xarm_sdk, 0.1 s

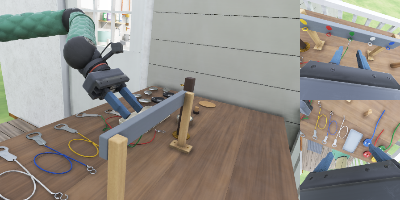R 592 -388 352, 0 0 -100, 0 -100 0, 110. L 854 -258 161, 66 -52 -55, -61 -79 0, 42. Camera 827 -702 348, 15 93 -33, 99 -12 9
right.set_servo_cartesian([592.3, -388.4, 352.4, -179.9, 0.1, 0.0])
right.set_gripper_position(850)
left.set_servo_cartesian([854.2, -258.2, 160.8, 179.8, -56.9, -37.7])
left.set_gripper_position(326)

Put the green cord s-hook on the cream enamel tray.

right.set_servo_cartesian([592.3, -388.7, 352.3, -179.9, 0.0, 0.0])
left.set_servo_cartesian([859.1, -260.2, 158.3, 179.8, -56.9, -37.7])
left.set_gripper_position(241)
